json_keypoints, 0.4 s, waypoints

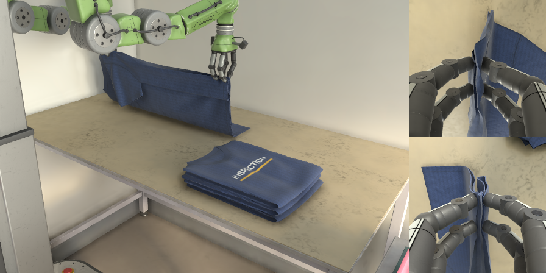R 575 -298 238, -1 0 -100, -100 1 1, 3, tips 18 -6 147, 18 14 146, -18 12 146, -18 -8 146. L 575 299 240, -1 0 -100, 100 -1 -1, 2, tips 18 8 146, 18 -11 146, -18 -11 146, -18 8 147. Base. Camera -619 -1100 631, 74 54 -40, 60 -80 2
{"right": {"points": [576.4, -297.9, 358.1, 587.1, -297.6, 238.0, 563.8, -297.5, 238.2], "thumb": [18.2, -5.7, 146.5], "index": [18.4, 13.6, 145.8], "middle": [-18.4, 12.0, 146.0], "ring": [-18.4, -7.7, 146.4]}, "left": {"points": [576.2, 299.0, 359.9, 586.6, 298.8, 239.9, 564.3, 298.9, 240.0], "thumb": [18.4, 7.6, 146.0], "index": [18.4, -10.8, 145.9], "middle": [-18.4, -10.6, 146.3], "ring": [-18.4, 8.0, 146.8]}, "base": [0.0, 0.0, 0.000]}

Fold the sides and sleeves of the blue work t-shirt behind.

{"right": {"points": [591.2, -298.9, 374.4, 601.2, -298.4, 254.4, 581.2, -298.4, 254.4], "thumb": [18.3, 19.0, 131.8], "index": [18.4, -19.9, 126.4], "middle": [-18.4, -22.2, 125.2], "ring": [-18.4, 26.3, 124.4]}, "left": {"points": [591.0, 297.4, 376.8, 601.1, 298.3, 256.8, 581.1, 298.3, 256.8], "thumb": [18.3, -16.3, 131.6], "index": [18.4, 22.9, 124.9], "middle": [-18.4, 23.5, 124.8], "ring": [-18.4, -28.2, 123.2]}, "base": [0.3, 0.0, 0.000]}
